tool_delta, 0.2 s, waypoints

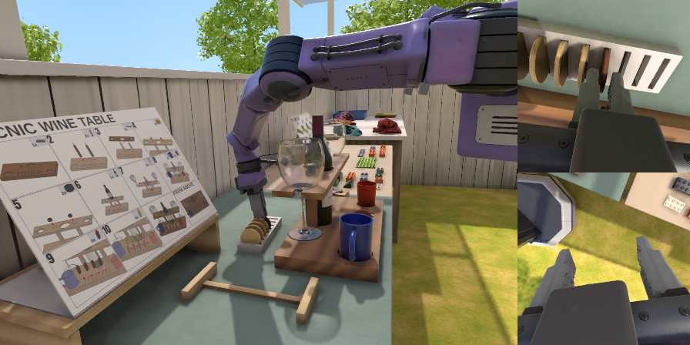R 502 28 1121, -20 98 -4, -17 1 98, 70. L -12 332 885, 16 99 -5, 31 0 95, 14. Base. Camera 1153, -1 24 97, 100 5 0

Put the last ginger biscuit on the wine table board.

R500500500 L501500507500501500500
